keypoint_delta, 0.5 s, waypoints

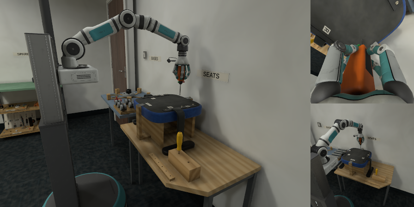R 192 184 1250, -1 100 -4, 95 2 32, 40, tips 0 -28 145, 23 -2 144, 4 23 144, -26 18 146, -27 -12 146. Base. Camera 608, 0 30 96, 100 -1 0

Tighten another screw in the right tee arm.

R562504379516500503487499494t501530482i466509473m485466472r529469471l541513470 B500500500
